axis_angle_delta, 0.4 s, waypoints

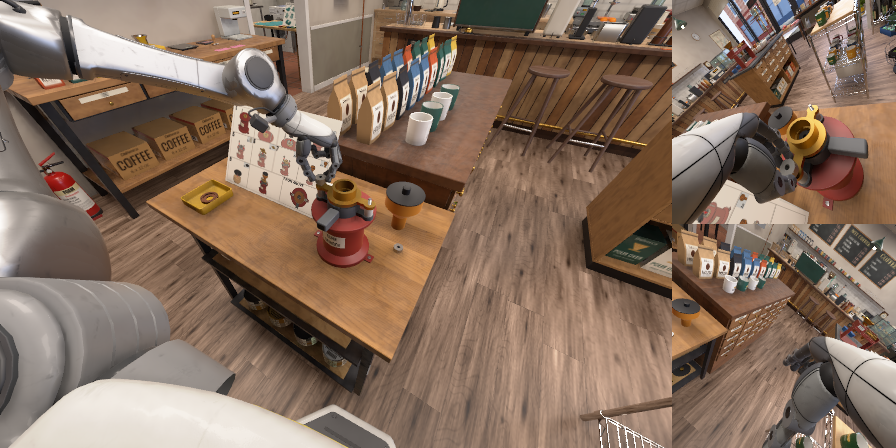R 406 -388 444, 0 0 -100, 100 0 0, 104, tips 9 -10 133, 25 112 135, 7 113 135, -11 113 131. L 552 273 217, 0 0 -100, -59 81 0, 18, tips 16 -33 134, 26 -69 135, 7 -67 135, -11 -44 71. Base. Head 25 45. Camera 127 34 547, 64 29 -71, 42 -91 0

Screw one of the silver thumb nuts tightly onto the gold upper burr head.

right position: 0.0 0.0 0.0; rotation: 1.00 0.03 0.01 0.1
left position: -0.1 0.0 -0.1; rotation: 0.00 0.01 -1.00 12.8; gripper: 0.2; thumb: 0.2 -2.5 -0.9; index: -0.3 1.5 -0.5; middle: -0.1 1.3 -0.6; ring: 0.0 0.0 -0.5
base: 0.0 0.0 0.0
